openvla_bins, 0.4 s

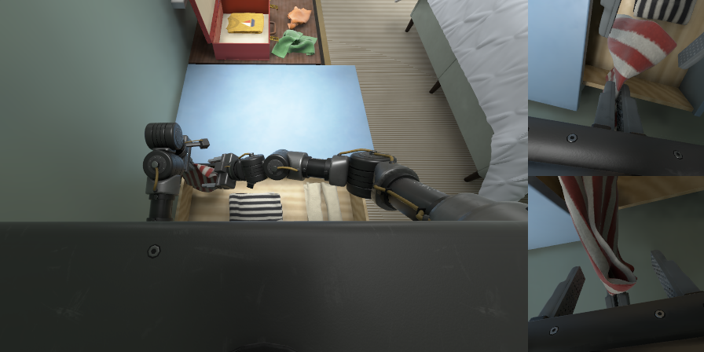R -195 -9 768, -81 7 59, -15 94 -31, 82. L -258 -36 761, 1 32 95, 0 95 -32, 5. Base. Head 0 66. Camera 1618, 0 -41 -91

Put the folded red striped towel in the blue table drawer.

127 129 129 128 127 128 177 128 128 128 128 128 128 16 128 128 128 128 128
